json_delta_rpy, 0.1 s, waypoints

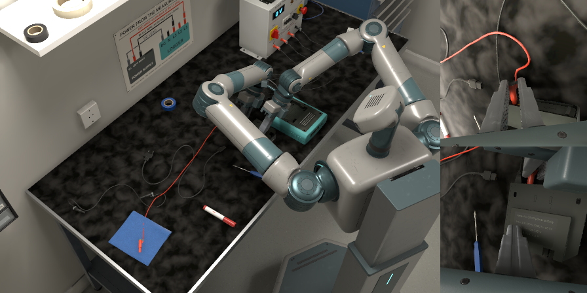R 469 176 61, -7 52 -85, 35 -79 -51, 0. L 570 219 21, -22 50 -84, 34 -76 -55, 15. Base. Camera -601 790 1501, 59 -25 -77, -42 -91 -3

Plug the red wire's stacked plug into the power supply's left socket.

{"right": {"position": {"x": 0.9, "y": 1.7, "z": -10.0}, "rotation": {"roll": -0.3, "pitch": -0.4, "yaw": 0.3}}, "left": {"position": {"x": -9.5, "y": -6.5, "z": -0.1}, "rotation": {"roll": -0.6, "pitch": 0.3, "yaw": 0.0}, "grip": 0.00}, "base": {"forward": -0.1, "left": -0.1, "turn_left": 0.0}}
